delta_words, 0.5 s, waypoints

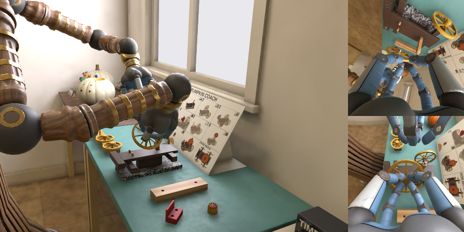R -79 359 986, -33 71 63, 86 50 -12, 15, tips 0 -17 178, 17 0 178, 0 18 178, -18 0 178. L -105 303 1085, 30 78 -55, -6 59 81, 30, tips 0 25 179, 24 0 178, 0 -24 179, -25 0 179. Base. Camera 546, 1 29 96, 100 -3 0

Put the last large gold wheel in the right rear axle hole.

R right 0 tipaway 0 close 15t500515491i478500486m500478487r522500487 L left 9 down 8 near 32 tipaway 3 cw 20 tipright 17i501500500m500499500r500500500 B500499500
